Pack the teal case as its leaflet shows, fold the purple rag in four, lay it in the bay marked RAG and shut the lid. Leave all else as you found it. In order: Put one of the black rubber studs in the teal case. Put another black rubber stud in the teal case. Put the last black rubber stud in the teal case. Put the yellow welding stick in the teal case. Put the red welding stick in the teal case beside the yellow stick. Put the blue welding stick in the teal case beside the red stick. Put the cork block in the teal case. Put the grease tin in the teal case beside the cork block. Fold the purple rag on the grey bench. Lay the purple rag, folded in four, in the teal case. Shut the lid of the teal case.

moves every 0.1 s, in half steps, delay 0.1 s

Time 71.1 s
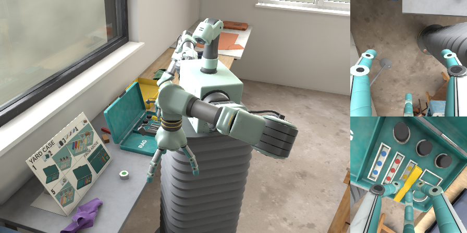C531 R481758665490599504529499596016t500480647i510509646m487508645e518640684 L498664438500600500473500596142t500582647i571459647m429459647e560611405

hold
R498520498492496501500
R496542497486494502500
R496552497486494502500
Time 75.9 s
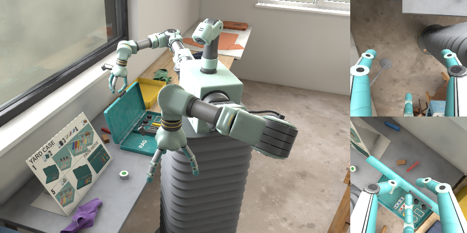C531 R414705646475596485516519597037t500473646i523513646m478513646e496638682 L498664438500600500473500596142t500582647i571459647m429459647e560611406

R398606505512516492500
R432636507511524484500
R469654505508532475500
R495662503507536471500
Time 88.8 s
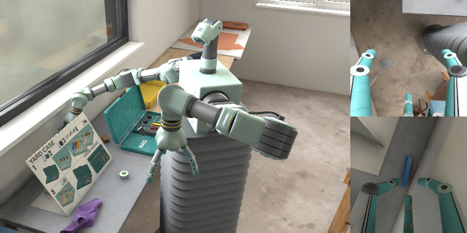C531 R357757597466592480410474536044t500470647i526515647m474515647e440682632 L498665438500600500473500596142t500582647i571459647m429459647e561612405

hold
hold
hold
hold
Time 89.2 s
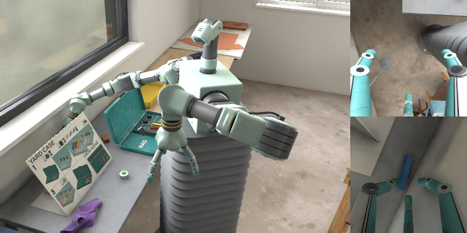C531 R355760597465592481410472533044t500470647i526515647m474515647e439683630 L498664438500600500473500596142t500582647i571459647m429459647e561612405

R496510497
R491524494
R487538492
R487544492
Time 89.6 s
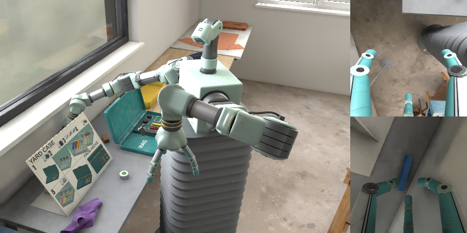C531 R354761596465592481410472534044t500470647i526515647m474515647e439684628 L498664438500600500473500596142t500582647i571459647m429459647e560612405

R493544495
R498538498
R502524500
hold
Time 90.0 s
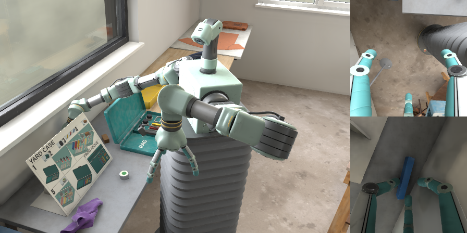C531 R352770595465592481410472534044t500470647i526515647m474515647e437688619 L498665438500600500473500596142t500582647i571459647m429459647e561612405

hold
hold
hold
Rt500504500i496497500m504498500
Rt500505500i495497500m505498500
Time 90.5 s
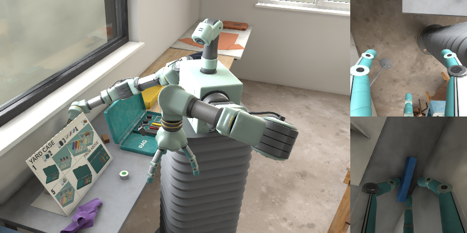C531 R352770595465592481410472534043t500471646i526515647m474515647e437689618 L498665438500600500473500596142t500582647i571459647m429459647e560612405

Ri495497500m505498500
Rt500504500i495497500m505497500
Rt500504500i495497500m505497500
Rt500504500i495497500m505497500
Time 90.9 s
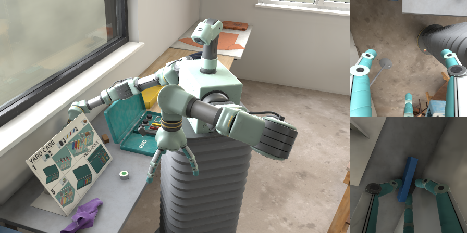C531 R352771595465592481410472534032t500476646i521512647m479512647e437689618 L498664438500600500473500596142t500582647i571459647m429459647e560612405

Rt500505500i495497500m505497500
Rt500505500i495497500m505497500
Rt500501500i498499499m502499499
Rt500504498i495496497m505496497
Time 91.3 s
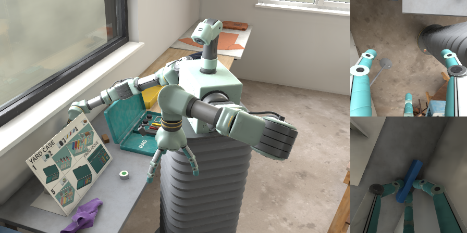C531 R352771595465592481410472534022t500480647i516509648m484510648e437689618 L498664438500600500473500596142t500582647i571459647m429459647e561612405

Rt500507497i491494495m508494495
Rt500507497i493495496
R504494501t500508496i493494496
R506486501i495494497m504496498
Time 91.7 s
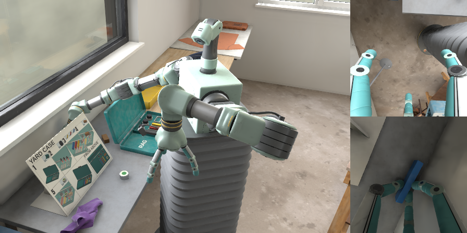C531 R352771595465592481410472534017t500480647i512508646m488508645e437689618 L498664438500600500473500596142t500582647i571459647m429459647e561612405

R508474501t500508497i496494498
R510460504500498500500
R513452506m502495498
R515452509
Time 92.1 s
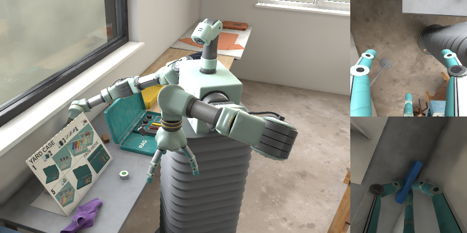C531 R353768595464592482410472533017t500480647i512508646m488508645e438687622 L498665438500600500473500596142t500582647i571459647m429459647e561612405

R515456509i497493498m502495499
hold
R506484503
hold
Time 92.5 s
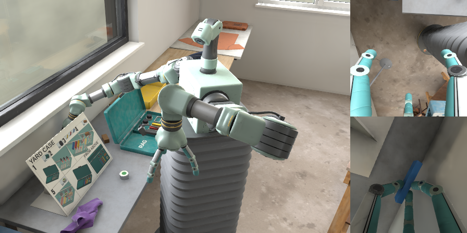C531 R355761597465592481410472533017t500480647i512508646m488508646e439683629 L498664438500600500473500596142t500582647i571459647m429459647e561612405

Rt500509496i497493497m501495498
hold
R504496501
hold
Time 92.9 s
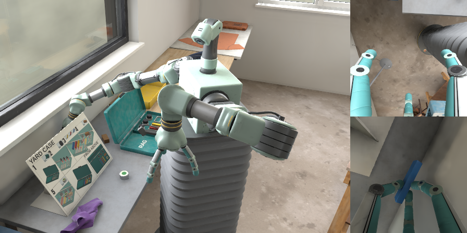C531 R355761597465592481410472533017t500480647i512507646m488507645e439683629 L498664438500600500473500596142t500582647i571459647m429459647e561612405

Ri498494497m500495499
hold
hold
hold
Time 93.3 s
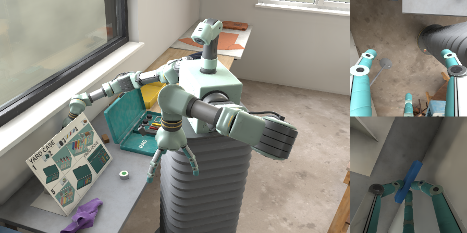C531 R355761597465592481410472533017t500480647i512507646m487507645e439683629 L498664438500600500473500596142t500582647i571459647m429459647e561612405

hold
R504496501
hold
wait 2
R516484513498502498500
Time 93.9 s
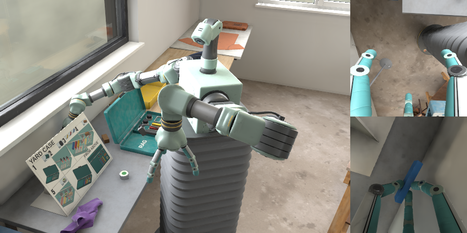C531 R355761597465592481410472533017t500480647i512507645m487507646e439683629 L498664438500600500473500596142t500582647i571459647m429459647e561612405

R530470524497504495500
R548448541491508492500
R559430549484512487500
R565418556481514482500
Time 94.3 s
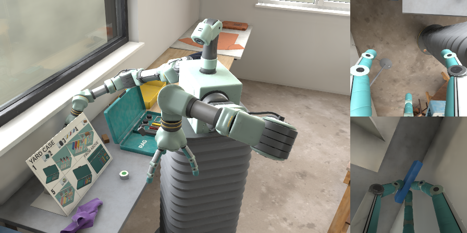C531 R360756600467592480410475536017t500480647i512507645m487507646e441681635 L498665438500600500473500596142t500582647i571459647m429459647e561612405

R565412556479516478500
R564408552478516476500
R565406548478518474500
R566406544478518474500
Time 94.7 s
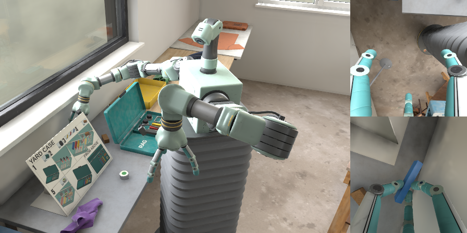C531 R370742609475593472412491546017t500480647i512507645m487507646e448673650 L498664438500600500473500596142t500582647i571459647m429459647e561612405

R568404542478518472500
R574394539479518470500
R583386537478518466500
R594378522480516464500
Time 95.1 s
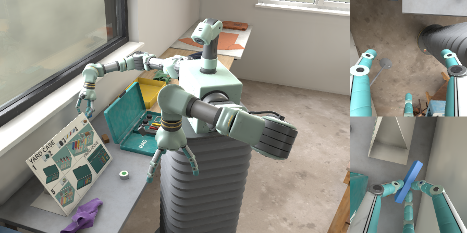C531 R382726616486592463417510555017t500480647i512507645m487507646e455665660 L498664438500600500473500596142t500582647i571459647m429459647e560612405

R601376505480512464500
R604384471485504469500
R608400441490496476500
R603432406498486487500
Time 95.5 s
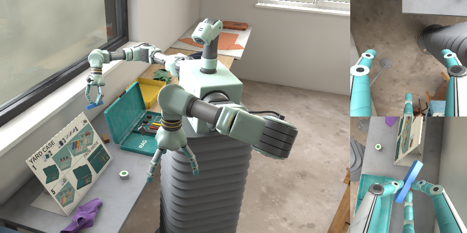C531 R398707615500589454425531558017t500480647i512507645m487507646e463656668 L498664438500600500473500596142t500582647i571459647m429459647e560612405

R599466385503478496500
R589510373507470509500
R580548376509466520500
R569588392509464528500
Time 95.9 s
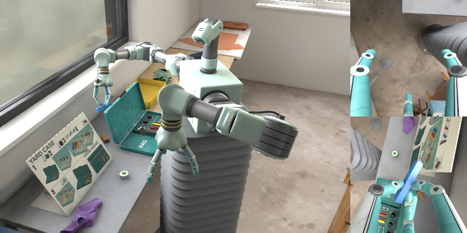C531 R415704595506590457417529547017t500480647i512507645m487507646e463656668 L498664438500600500473500596142t500582647i571459647m429459647e560611406

R562616413511464532500
R551636438508464536500
R546648457508466536500
R539654474508468536500
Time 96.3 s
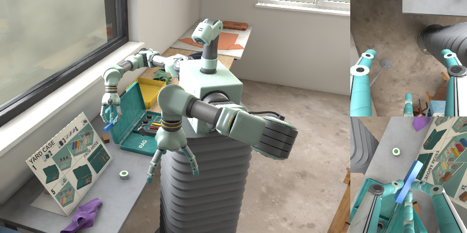C531 R423725583497593463405509530017t500480647i512507645m487507646e461664665 L498664438500600500473500596142t500582647i571459647m429459647e560612405

R533658485510472534500
R528656493509476532500i499494499m501496499
R522648500507480528500
R518622503506486521500
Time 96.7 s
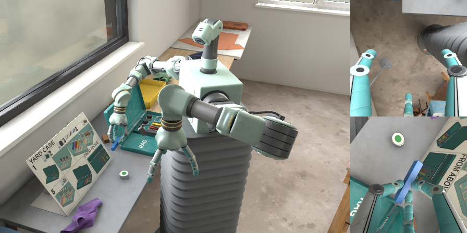C531 R428751580486593466402491516017t500480647i512507646m487507646e462675662 L498664438500600500473500596142t500582647i571459647m429459647e560612405

R513590504504490515500
R508552503
R504522503501498504500
hold
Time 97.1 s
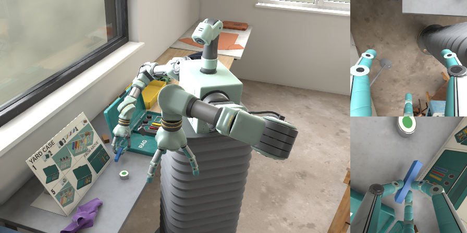C531 R429763581481592467402484511017t500480647i512507646m487507646e464681661 L498664438500600500473500596142t500582647i571459647m429459647e560612405

R502498500
hold
hold
R502514500
R502532502498500502500
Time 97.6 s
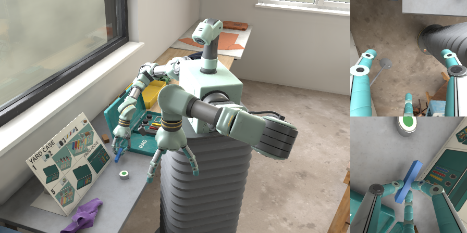C531 R429763581481593467402484511017t500480647i512507646m487507646e464682661 L498664438500600500473500596142t500582647i571459647m429459647e560612405

R502544502
R502542502499500504500
R502528500
hold
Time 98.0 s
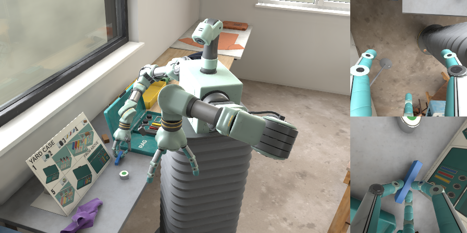C531 R429769581480592467402483512017t500480647i512507646m487507646e465685660 L498664438500600500473500596142t500582647i571459647m429459647e560612405

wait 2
Rt500507497i498495498m500497499
Rt500502499i499498500m500499500
Rt500499500i501500500m499500500
Rt500498500i502501500m498501500
Rt500497500i503502500m496502500
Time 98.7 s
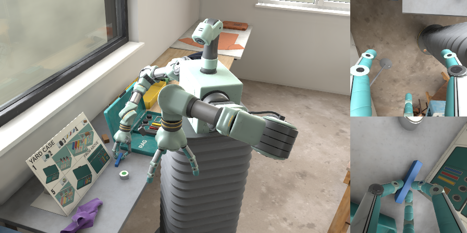C531 R429771581479592467402482511019t500478647i513508646m487508646e465686659 L498664438500600500473500596142t500582647i571459647m429459647e560612405

Rt500496500i504502500m495502500
Rt500495500i509505501m492504501
Rt500498500
Ri506502500
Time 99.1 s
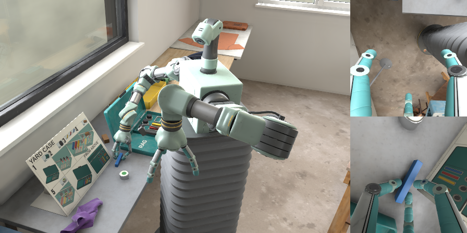C531 R429771581479592467402482511033t500473647i520513647m480512646e465686659 L498664438500600500473500596142t500582647i571459647m429459647e560612405

hold
R502498500500500498500i501500500m498501500
R500496498507500495500
R499496494514502490500
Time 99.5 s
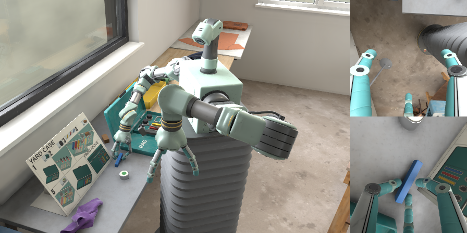C531 R429771581480593468402483511037t500474647i523513647m477513646e465686659 L498664438500600500473500596142t500582647i571459647m429459647e560612405

R498494487523502484500
R499494484530504481500
R499494484534504478500
R501494484536504478500
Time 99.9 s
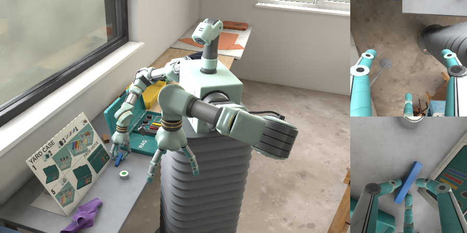C531 R429771579489598482401491511037t500474647i523513647m477513646e457687651 L498664438500600500473500596142t500582647i571459647m429459647e560611405

R500492486534504479500
R500492488527504482500
R501494494518502489500
R500496498
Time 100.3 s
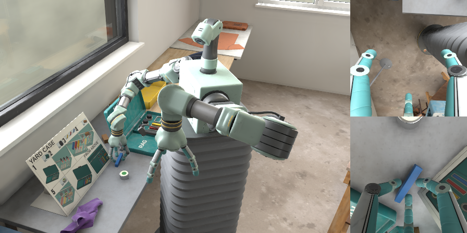C531 R429770578499600497401499512037t500474647i523513647m477513646e450687643 L498665438500600500473500596142t500582647i571459647m429459647e560612405

hold
hold
hold
hold
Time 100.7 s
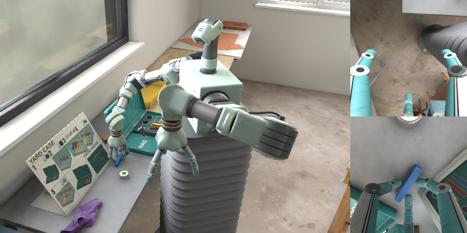C531 R429770578500600500401500512037t500474647i523513647m477513646e448687641 L498664438500600500473500596142t500582647i571459647m429459647e560612405

hold
hold
R502500500
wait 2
R500498502t500506499i495498500m504498500
hold
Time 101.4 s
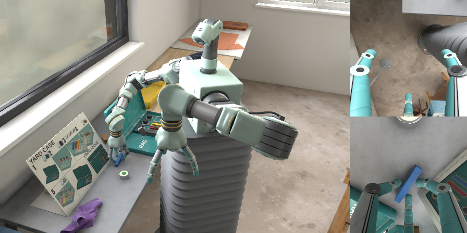C531 R429770577500600500401500512035t500475647i522513647m478513646e448687641 L498664438500600500473500596142t500582647i571459647m429459647e560612405

Rt500506500i495497500m504498500
Rt500505500i495497500m504498500
Rt500505500i495497500m504498500
Rt500500499i499499500m504497500
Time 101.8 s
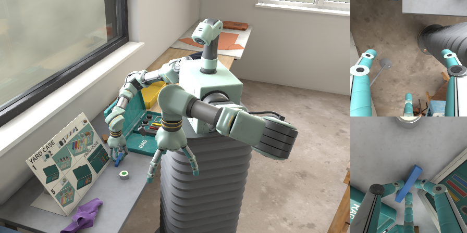C531 R429770577500600500401500512025t500481647i517510647m482511647e448687641 L498664438500600500473500596142t500582647i571459647m429459647e560612405

Rt500499500m504497500
Rm505496499
Rt500501500m505496500
Rt500503499i497498499m502498499
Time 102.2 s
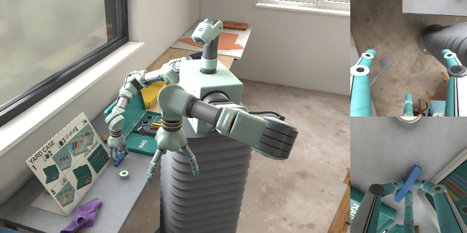C531 R428770577500600500401500512022t500479647i517510647m486509647e448687641 L498664438500600500473500596142t500582647i571459647m429459647e560612405

Rt500507497i493496497m505497497
hold
R502488500i495496498m504496498
R502470500i497496498m503495498
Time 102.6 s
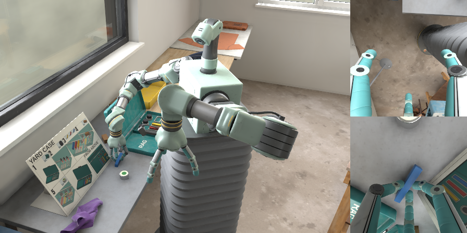C531 R429770577500600500401500512017t500481647i513509646m488509646e448687641 L498664438500600500473500596142t500582647i571459647m429459647e560612405

R507444507500504500500i498496499
R513422518500512500500i496496498m504496498
R527418543500530500500
R547432571500552500500
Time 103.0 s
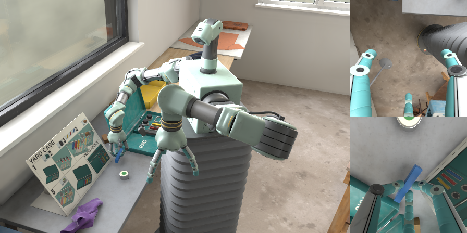C531 R430760580500600500402500518017t500481647i512509646m488509646e448681645 L498665438500600500473500596142t500582647i571459647m429459647e560612405

R562454598498570500500
R572474610498580500500
R576486615498582500500
R576492615498582500500
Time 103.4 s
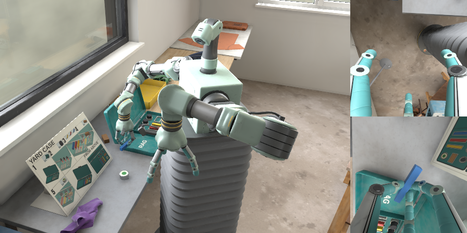C531 R441754596500600499417500556017t500480647i512509646m489509646e461675661 L498664438500600500473500596142t500582647i571459647m429459647e560612405

R576494613500582502500
R576492613500584502500
R576492611500584502500
R576490611499584504500
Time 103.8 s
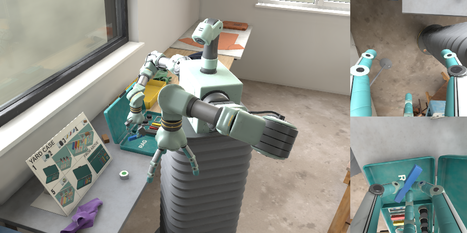C531 R453753614498600499452500588017t500481647i512509646m489509646e477664674 L498664438500600500473500596142t500582647i571459647m429459647e560612405

R579492609499582506500
R581492607501582508500
R573494594501572508500
R557498571501556506500
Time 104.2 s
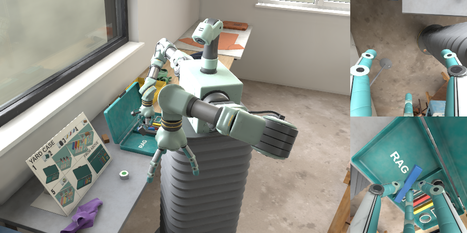C531 R465752632494600501496499600017t500481647i512509646m489509646e489648681 L498664438500600500473500596142t500582647i571459647m429459647e560611405

R540502550499542504500
R532506538499532504500
R528506535499528504500e524486504
R527508533501526504500e533494510
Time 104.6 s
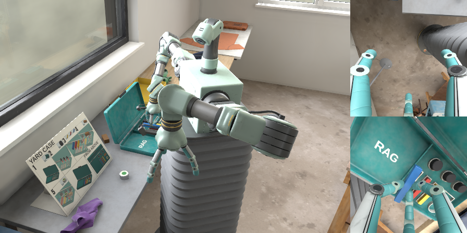C531 R471753639492600502517500599017t500481647i512509646m489509646e493642681 L498664438500600500473500596142t500582647i571459647m429459647e560611406

R520510528501520504500i498496498m502495498e539508511
R515514519499514504500e543520511
R512518514500510502500e541528509 Le498500500
R510520510500508502500e541534507 Le500500500
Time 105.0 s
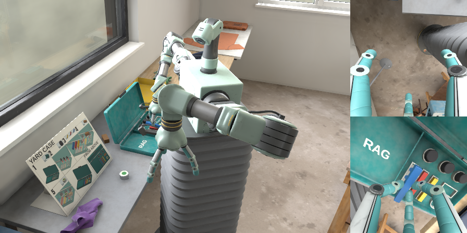C531 R474755643490599503526500596017t500480647i512508646m488508646e498643683 L498664438500600500473500596142t500582647i571459647m429459647e560611405

R509516506500506500500e530528505
R506510503500504500500e520520503 Le500500500
hold
hold
